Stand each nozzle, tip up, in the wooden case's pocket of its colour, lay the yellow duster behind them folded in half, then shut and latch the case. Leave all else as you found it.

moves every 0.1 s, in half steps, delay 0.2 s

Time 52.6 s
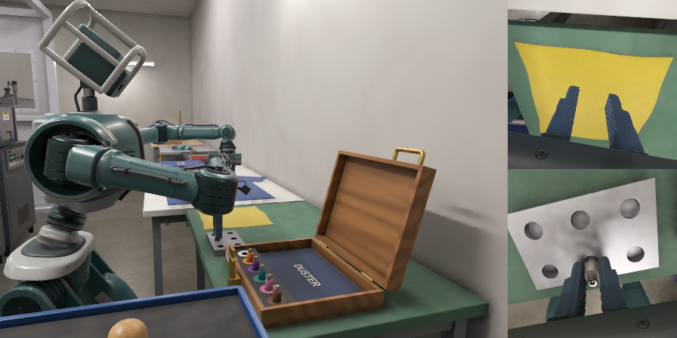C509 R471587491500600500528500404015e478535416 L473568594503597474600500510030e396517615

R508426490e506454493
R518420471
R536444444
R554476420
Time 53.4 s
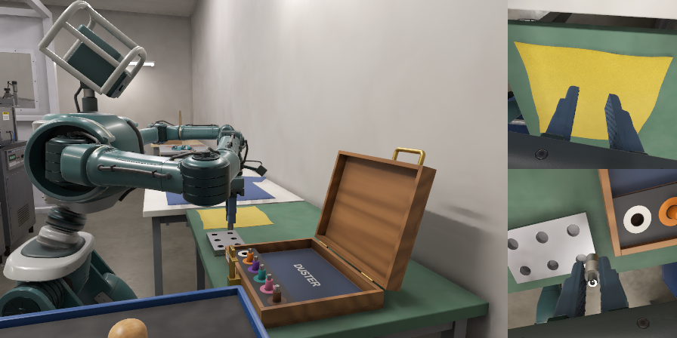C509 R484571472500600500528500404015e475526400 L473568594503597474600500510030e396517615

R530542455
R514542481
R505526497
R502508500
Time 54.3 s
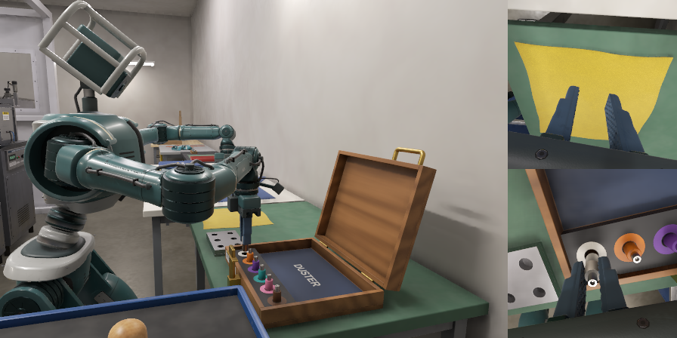C509 R492580459500600499528499404015e469530388 L473568594503597474600500510030e396517615

R500518500e498500498
R500520500
R500522500
R498516500
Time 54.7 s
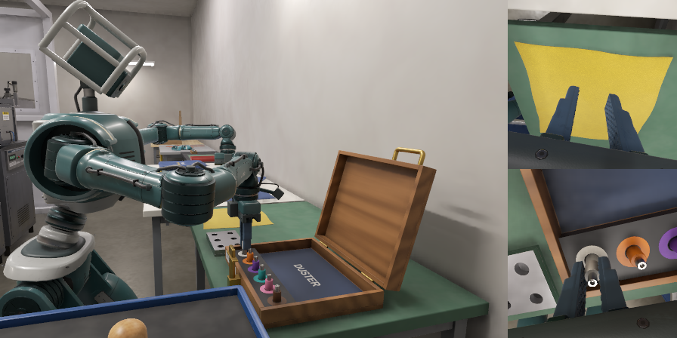C509 R492584460500600499528499404015e469531388 L473568594503597474600500510030e396517615

R500506500
hold
hold
R500500500498500500512 L498514500
R500496500 L498530498
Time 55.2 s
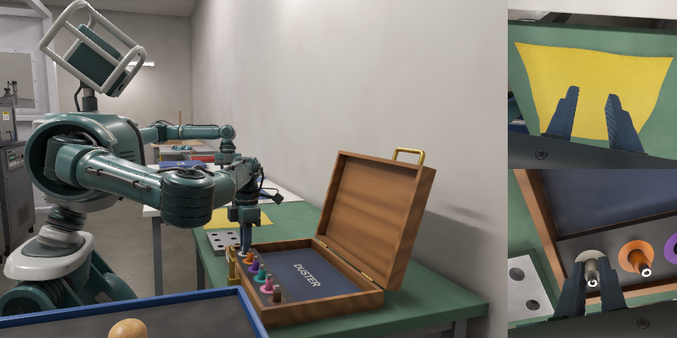C509 R492586460500600499528500404015e469532388 L473568594503597474600500510030e396517615

R500478500 L497544497500498500500
R499458504502502500503 L497548495
R496446518502510500500 L497542495
R496448536502518502500 L498530498
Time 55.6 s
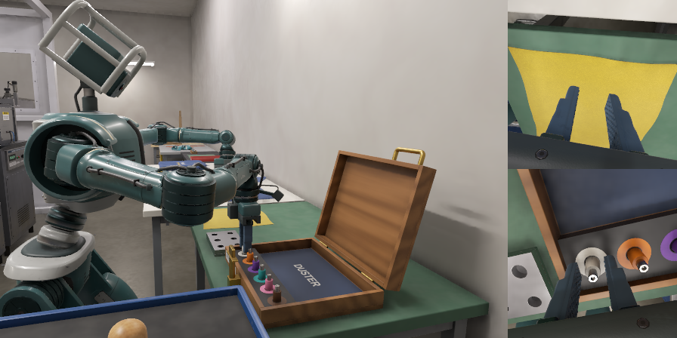C509 R492582460500600499527499404030e470531389 L472577594503597474599500511030e395518615

R495470554501526506500 L500516500
R494492566503534507500 L500506500
R492506568503536507500
R491506570505536507500
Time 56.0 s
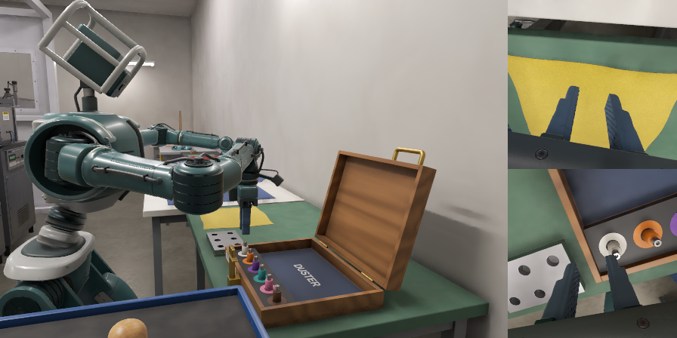C509 R491575470497600501509501400030e474529397 L472581593503597474599500511030e396519615

R493506570505536507500e515504554
R493506570503536505500e513500554
R493506570503536505500
R493504572505536507500
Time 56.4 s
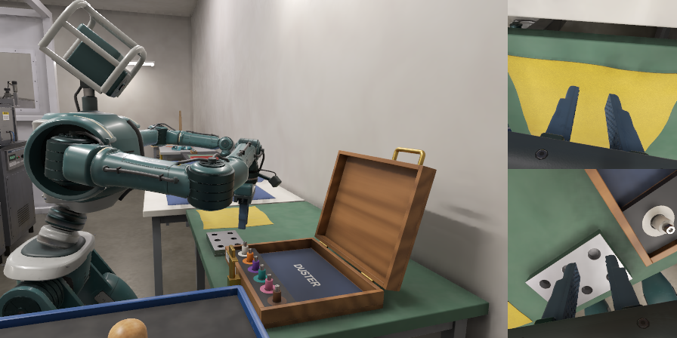C509 R490576483493600504486503401030e477530407 L472581593503597474599500511030e395519615

R493504570505536507500
R493506570503534505500
R493506570503534505500
R493506572505536507500
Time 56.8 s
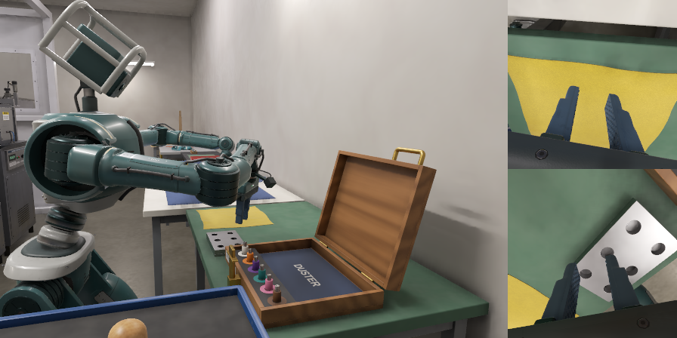C509 R488578500490599509457504410030e479532422 L472581593503597474599500511030e395519615

R495506571505536507500
R495506571503536505500
R493504570503536505500
R493504570505536505500e491500551
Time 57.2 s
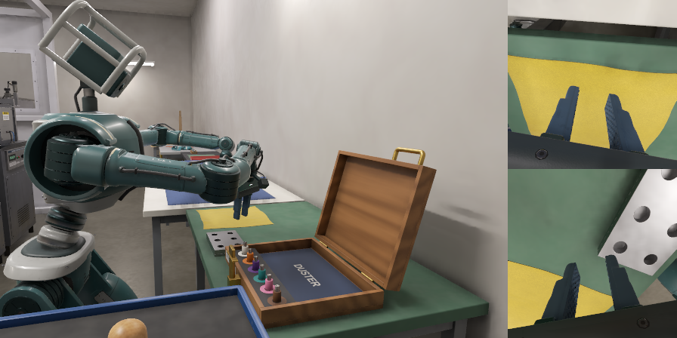C509 R487579515489598514435503424030e478534434 L472581593503597474599500511030e395519615

R496504569505536505500e489498551
R495504571505534507500e486498556
R494506568503534507500
R495506562503532505500
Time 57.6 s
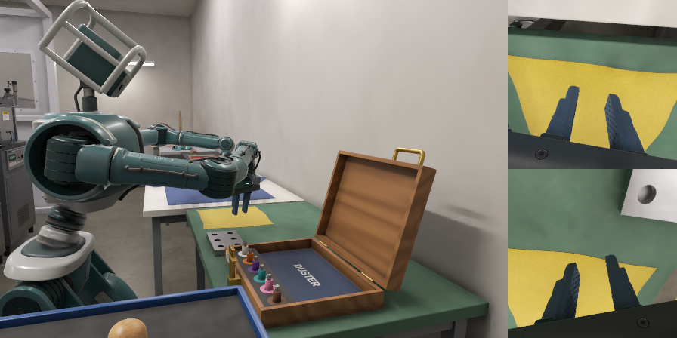C509 R486580528489598519419502442030e476533443 L472581593503597474599500511030e395519615

R496504548503524503500
R497502532503516503500
R499500516
R501500506500504500500
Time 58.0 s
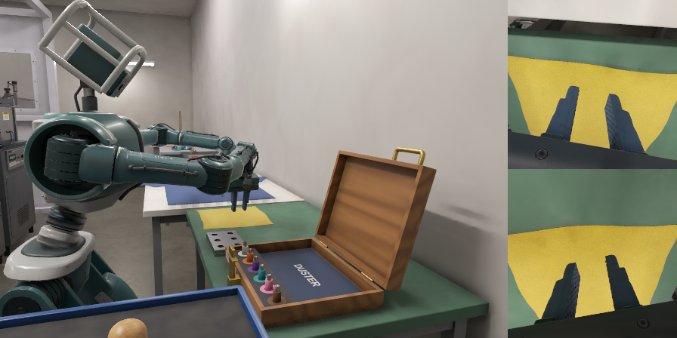C509 R485581540490597523409500460030e473534454 L472581593503597474599500511030e395519615

hold
hold
R499516494 L502522492
R501532488 L503544486500498500500
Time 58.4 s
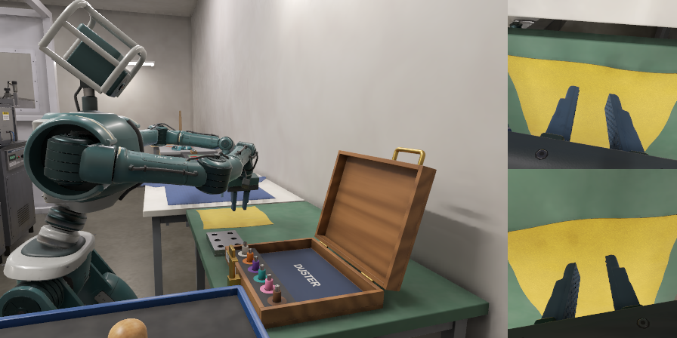C509 R485581542490597524407500462030e472534456 L472581593503597474599500511030e395519615

R501546488 L501552488
R502550490 L501544494
R499542494 L500536498
R501532496 L500528500
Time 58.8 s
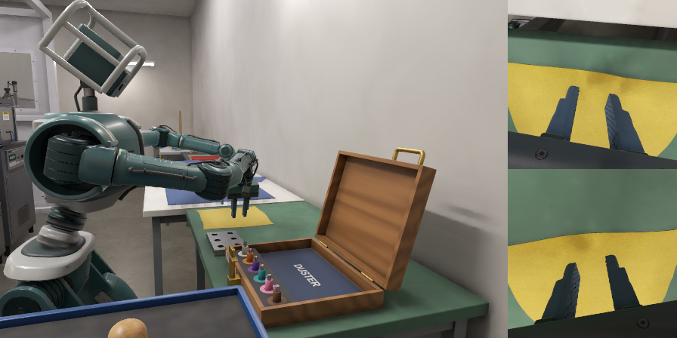C509 R485588540490597524407500462030e472537454 L472589591503597474599500512030e397521615

R500524498 L500514500
R500520500
hold
L500508500
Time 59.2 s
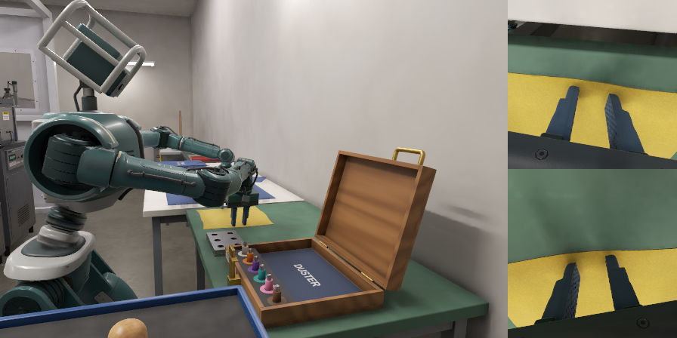C509 R485594539490597524407500462030e471541453 L472593591504597474599499512030e398522614

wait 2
L500510500
R502510502500500500494 L500512500500500502494
hold
L498512500500500502494
hold
